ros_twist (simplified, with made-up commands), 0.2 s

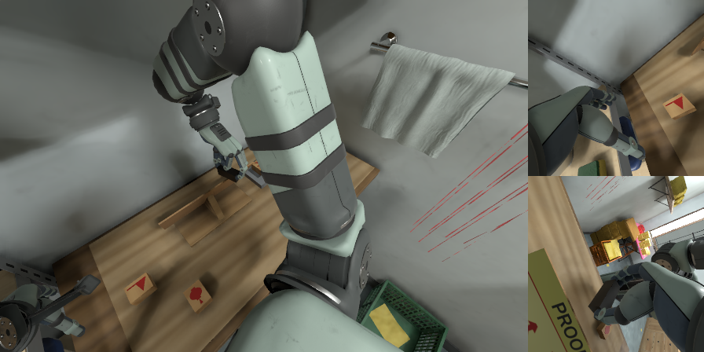R 348 -317 1096, -1 20 -98, -100 -3 0, 50, tips 13 7 105, 20 70 105, 5 70 105, -8 36 47. L 412 61 1057, -1 0 -100, -100 -1 1, 81, tips 13 10 103, 18 -89 104, 3 -89 105, -11 -90 102. Base. Head -59 49. Camera 95 -67 1467, 34 -56 -75, -85 -52 0

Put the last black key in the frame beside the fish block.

right_twist: {linear: {x: 0.065, y: -0.253, z: -0.004}, angular: {x: 0.01, y: -0.02, z: -0.37}}
right_gripper: {position: 0.036}
right_thumb: {thumb_x: 0.000, thumb_y: 0.000, thumb_z: 0.000}
right_index: {index_x: 0.000, index_y: 0.000, index_z: 0.000}
right_middle: {middle_x: 0.000, middle_y: 0.000, middle_z: 0.000}
right_ring: {ring_x: 0.000, ring_y: 0.000, ring_z: 0.000}
left_twist: {linear: {x: 0.000, y: 0.000, z: 0.000}, angular: {x: 0.00, y: 0.00, z: 0.00}}
left_gripper: {position: 0.081}
left_thumb: {thumb_x: 0.000, thumb_y: 0.000, thumb_z: 0.000}
left_index: {index_x: 0.000, index_y: 0.000, index_z: 0.000}
left_middle: {middle_x: 0.000, middle_y: 0.000, middle_z: 0.000}
left_ring: {ring_x: 0.000, ring_y: 0.000, ring_z: 0.000}
cmd_vel: {linear: {x: 0.000, y: 0.000}, angular: {z: 0.00}}
head: {pan: 0.00, tilt: 0.00}
